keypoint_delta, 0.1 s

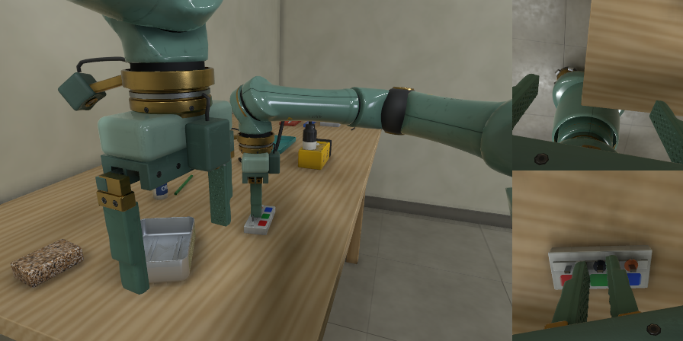R -2 301 624, 0 100 -1, 3 1 100, 18. L -68 166 279, 0 100 0, 47 0 88, 110. Camera 332, 0 33 94, 100 1 0

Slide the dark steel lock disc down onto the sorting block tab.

R498479496500500500495499500 L500500500
